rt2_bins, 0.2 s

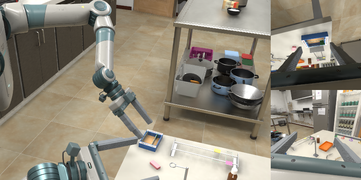R 480 -425 958, 99 13 -7, 11 -98 -17, 128. L 604 -101 803, 55 -44 -71, 63 77 0, 96. Camera 258 -977 1514, 28 82 -50, 96 -29 6

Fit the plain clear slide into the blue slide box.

0 128 128 128 128 128 128 0 123 132 155 128 128 128 63
